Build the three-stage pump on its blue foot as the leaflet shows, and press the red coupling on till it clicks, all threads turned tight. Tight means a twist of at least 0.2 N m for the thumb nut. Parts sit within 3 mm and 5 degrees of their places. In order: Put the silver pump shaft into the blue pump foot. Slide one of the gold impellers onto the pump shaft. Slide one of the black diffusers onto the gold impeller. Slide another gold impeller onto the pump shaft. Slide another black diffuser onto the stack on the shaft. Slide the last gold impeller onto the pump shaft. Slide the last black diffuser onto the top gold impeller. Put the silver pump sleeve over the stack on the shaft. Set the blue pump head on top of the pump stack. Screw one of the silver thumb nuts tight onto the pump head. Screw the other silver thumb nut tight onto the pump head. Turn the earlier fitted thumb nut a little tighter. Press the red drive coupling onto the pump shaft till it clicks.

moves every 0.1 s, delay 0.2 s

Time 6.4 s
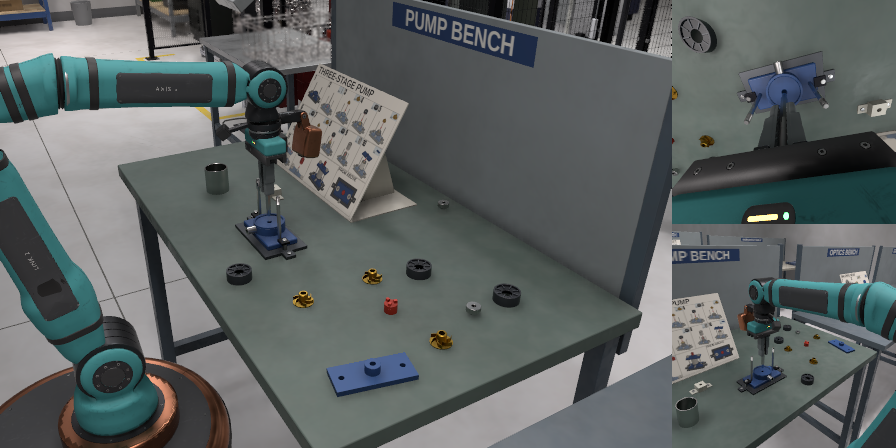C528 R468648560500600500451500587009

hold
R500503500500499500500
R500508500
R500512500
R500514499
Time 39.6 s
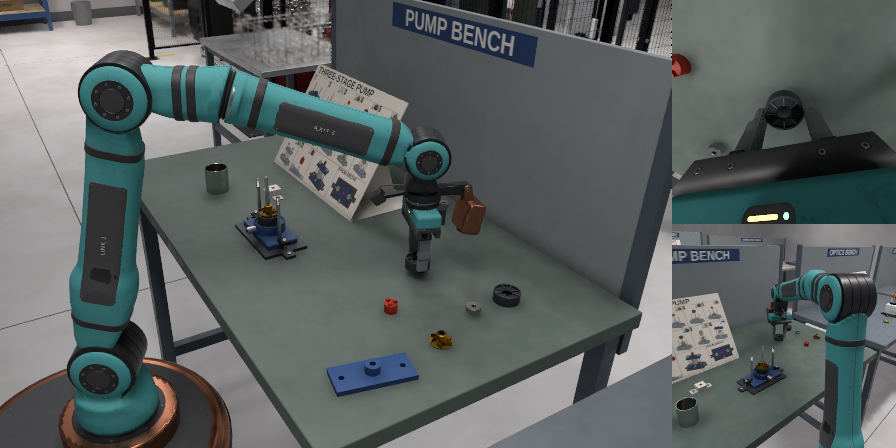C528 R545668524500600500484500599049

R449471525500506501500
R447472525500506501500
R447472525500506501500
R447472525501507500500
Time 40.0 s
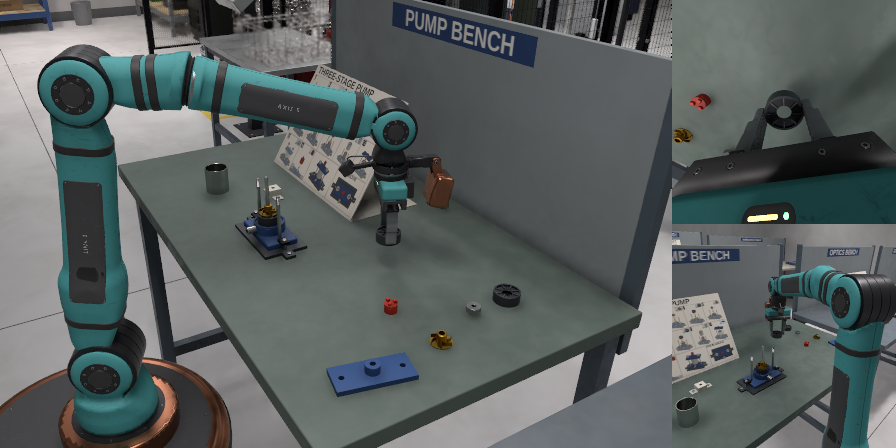C528 R529657531500600500491500600049

R447472525501507500500
R446472526501507500500
R446473525500507501500
R446473525500507501500
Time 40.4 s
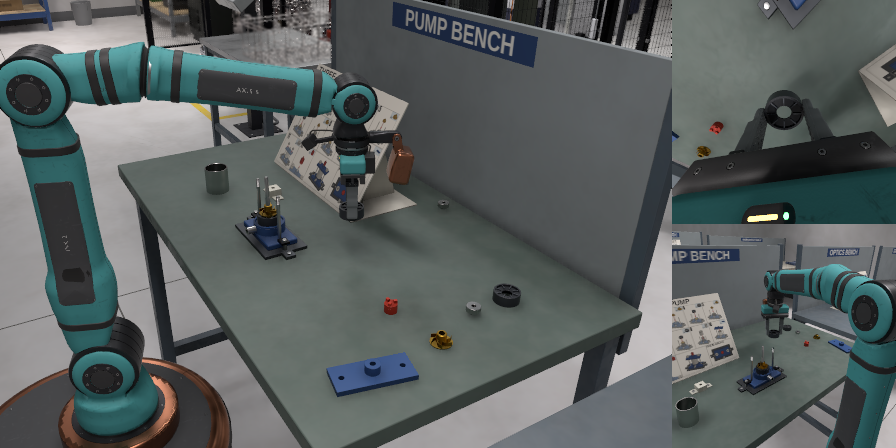C528 R510647540501600500499500600049

R447472525500506501500
R447472525500506500500
R447472525501506500500
R448475525501507500500
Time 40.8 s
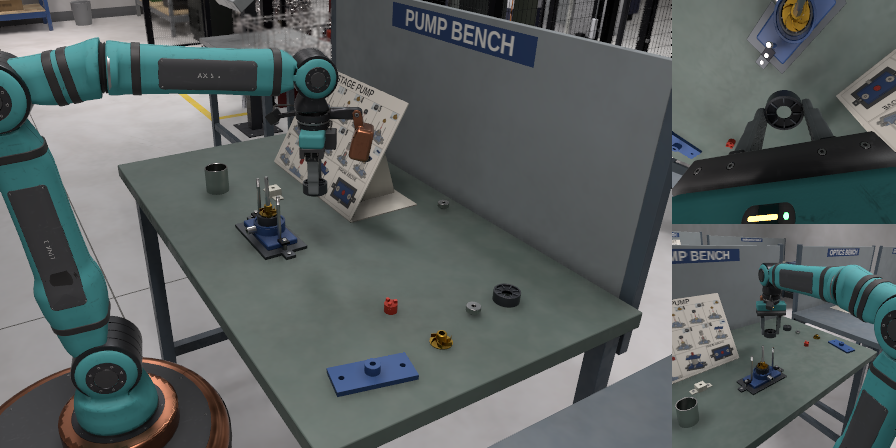C528 R492638549500600500507500600049

R450483524501507501500
R455494521500506501500
R470505514
R484512507
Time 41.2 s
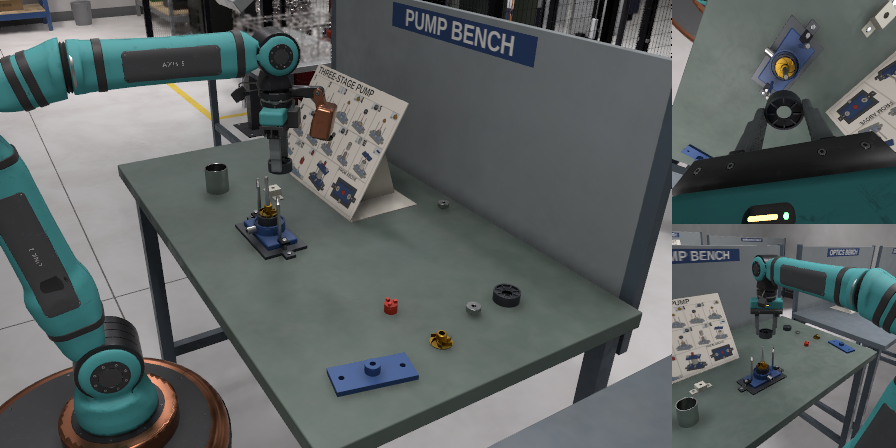C528 R474630557501600500516500599049

R495511503
hold
hold
hold
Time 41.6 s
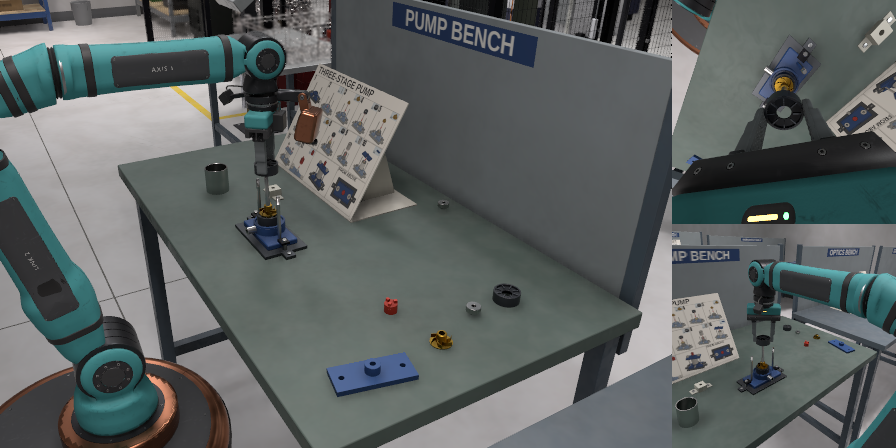C528 R468634560500600500518500598049

hold
hold
R500499499
hold
hold
R499499499
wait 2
R499505499
R499512499
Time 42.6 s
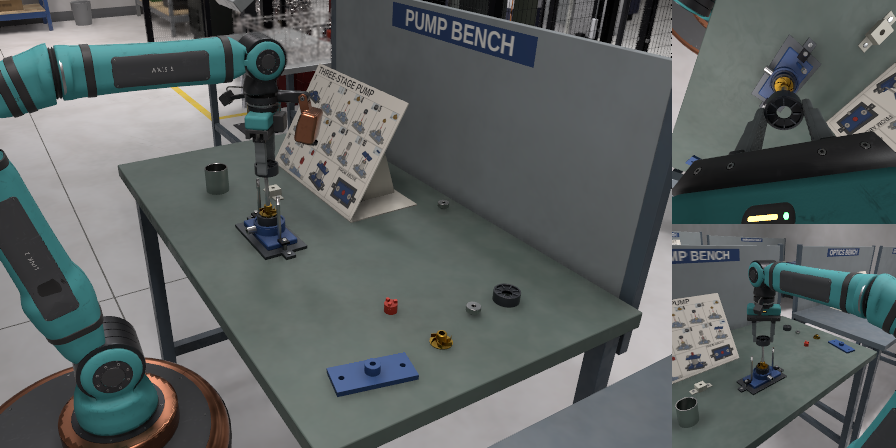C528 R468634560500600500518500598049

R499523499
R499532500
R499540500
R499541500
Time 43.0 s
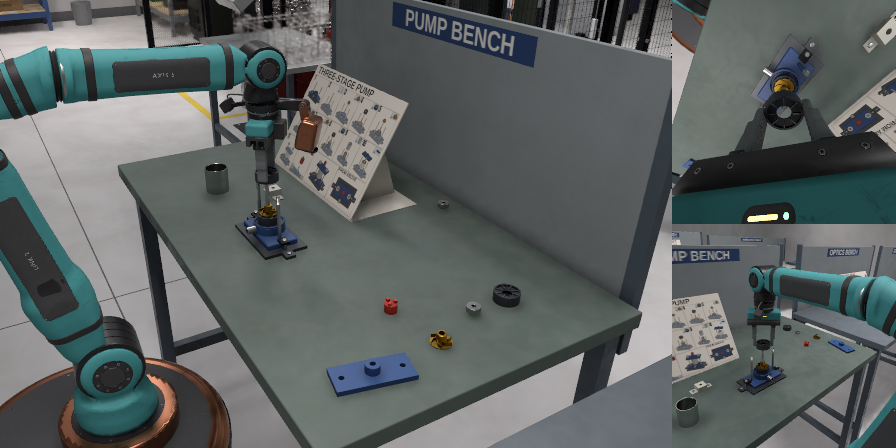C528 R468640560500600500518500598049

R499535499
R499527499
R499519499
R499514500
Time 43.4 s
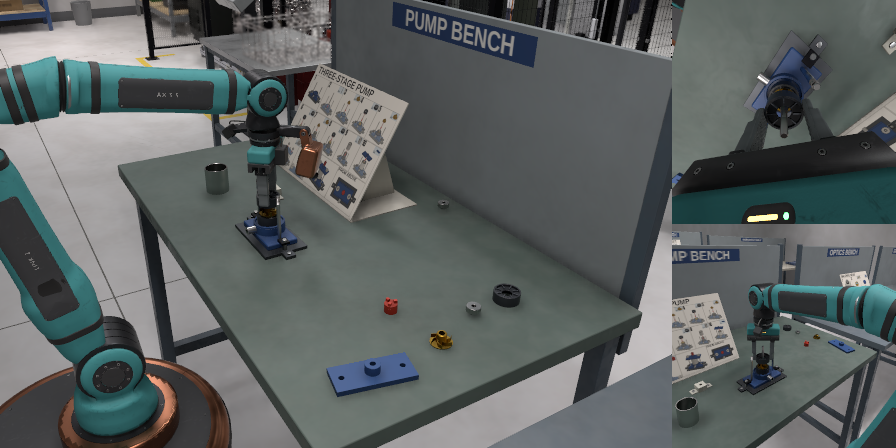C528 R468653560500600500518500598049

R499508500
hold
hold
R500500499500500500511
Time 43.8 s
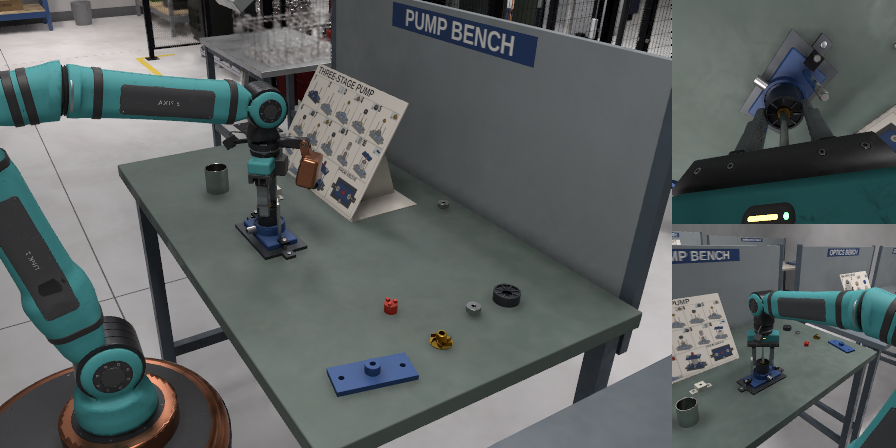C528 R468658560500600500518500598049

hold
hold
hold
R499498500
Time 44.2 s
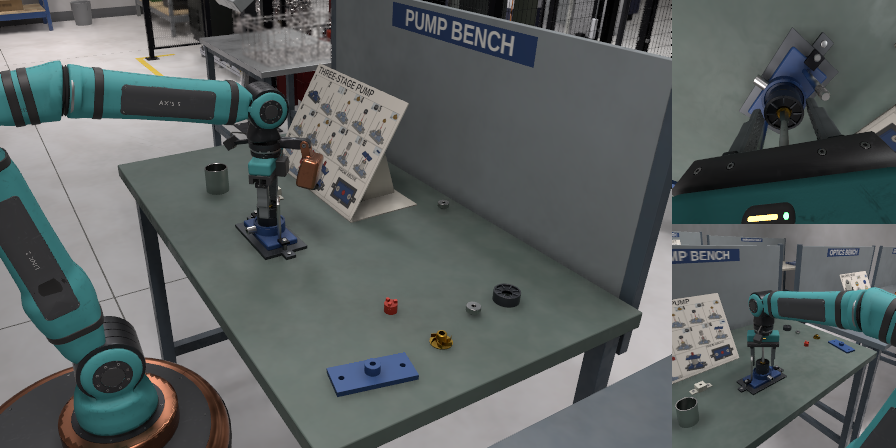C528 R468658560500600500518500598060

R499491500
R499482500
R499465499
R500452498
R508450490
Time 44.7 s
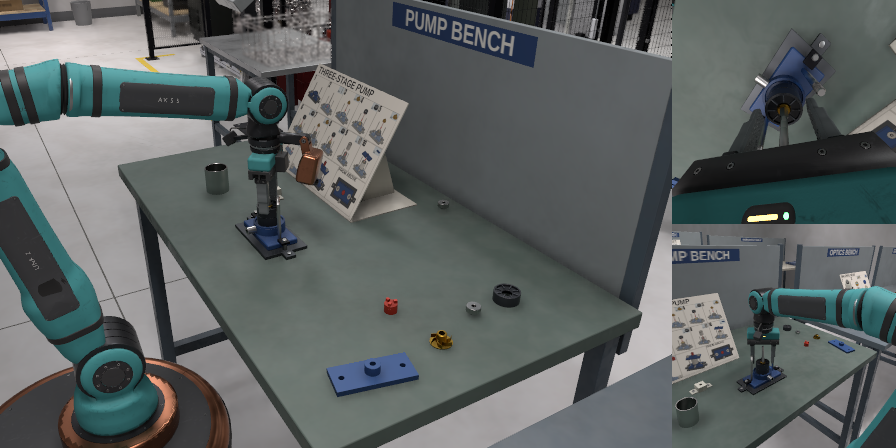C528 R468655560500600500518500598060

R517459479500498500476
R529479466500497500500
R537497456500495500500
R542508451500495500500
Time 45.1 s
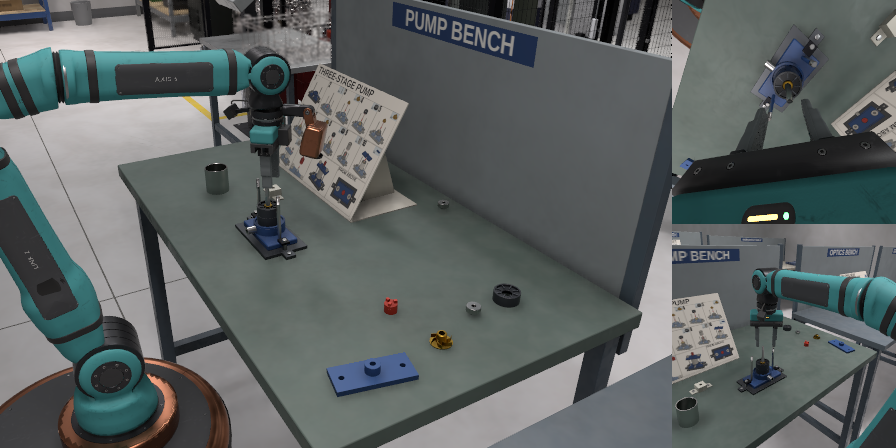C528 R473638554500600500516500599036

R543512449500494500500
R544512448499495499500
R543512448499495499500
R543512448499495499500
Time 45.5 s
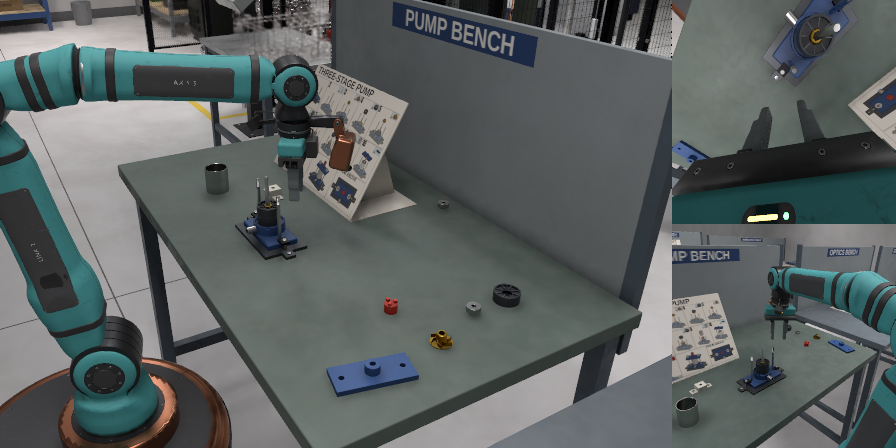C528 R487641540500600501510499599036

R543512448499494500500
R543512448499494500500
R544513448499494500500
R544512449499495499500
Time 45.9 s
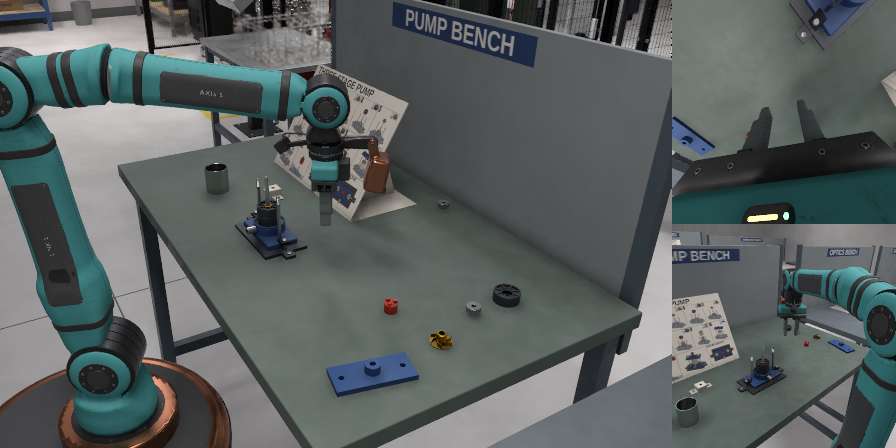C528 R502646522500600501503499600036

R543513449499495499500
R543512449499495499500
R543512449499494499500
R543512449499494500500
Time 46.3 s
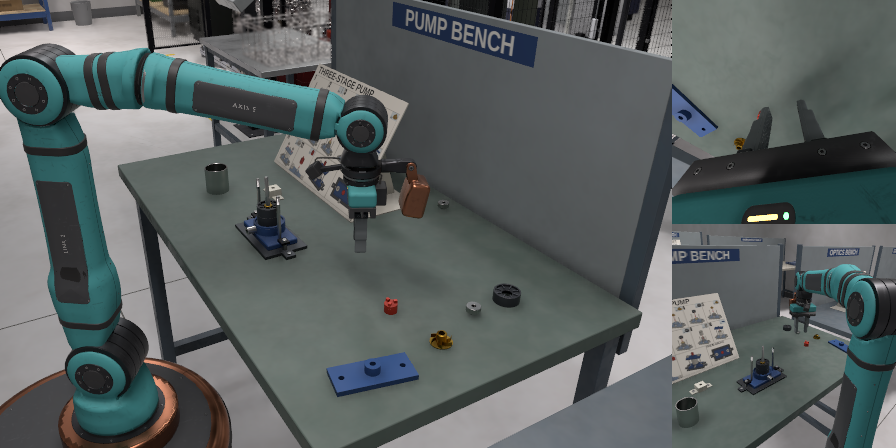C528 R518650504500600501497499600036

R543512449499494500500
R543513449499495500500
R543513450500495499500
R541514453500495499500
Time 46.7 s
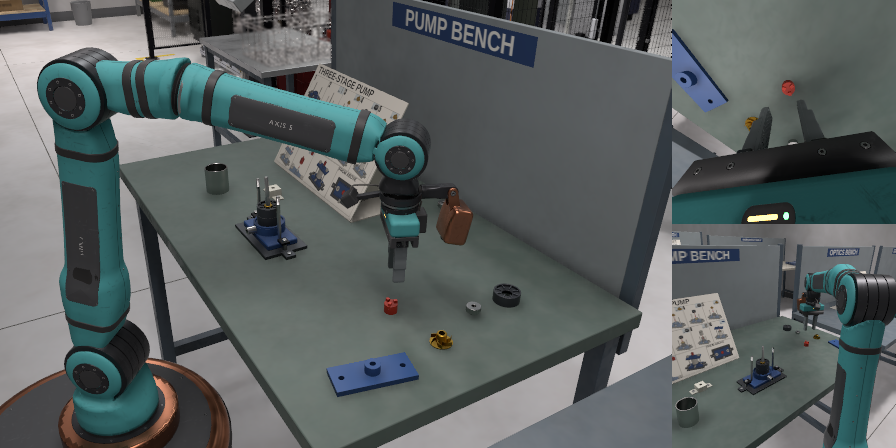C528 R533655486499600500490500599036

R536515457499495499500
R525518470
R512518484
R503512495
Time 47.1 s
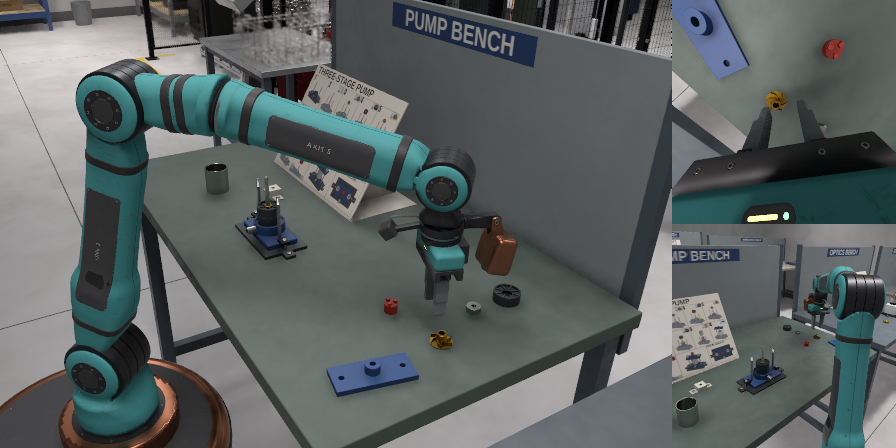C528 R548660470500600500484500599036

hold
R499500500500500500500
hold
hold
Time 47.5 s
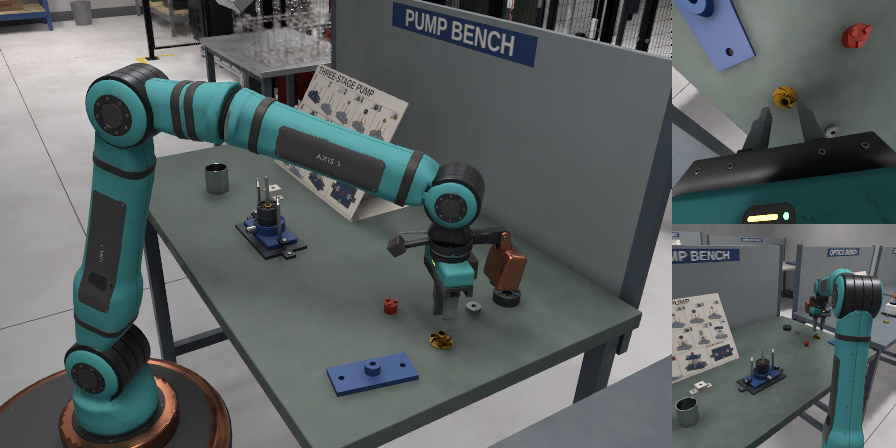C528 R550664467500600500483500599036

hold
hold
R498498501
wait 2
R499498501
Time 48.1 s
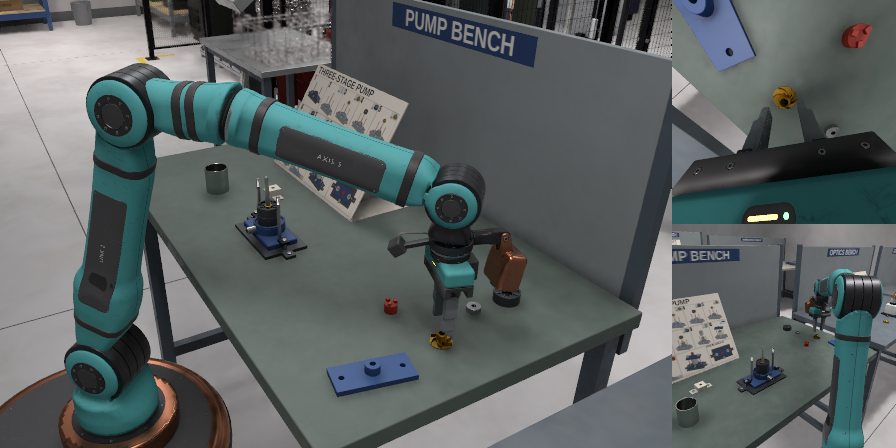C528 R550664467500600500483500599036

hold
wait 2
R499501500500503500500
R499505500500508500500
R499511500500513500500
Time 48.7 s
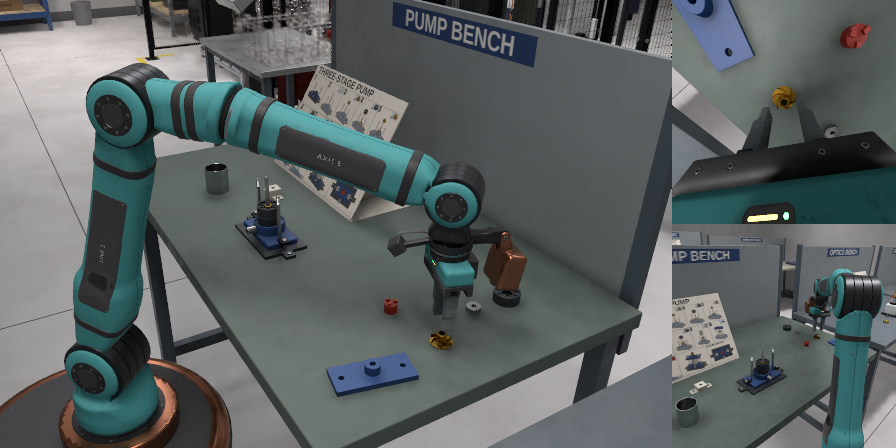C528 R550664467500600500484500599036

R499514501500515500500
R499516501500512500500
R500514501
R499509500
